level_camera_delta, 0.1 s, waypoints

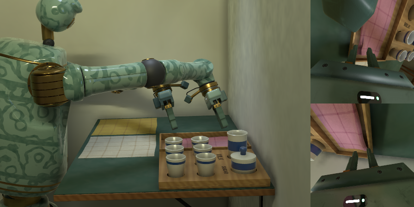R 228 405 1509, 32 88 -35, 1 37 93, 28. L 52 403 1506, 26 90 -36, -3 -37 -93, 28. Base. Camera 467, -1 21 98, 100 4 0

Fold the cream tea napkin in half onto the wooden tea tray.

R496470508516500499500 L495472508510500500500 B499500500
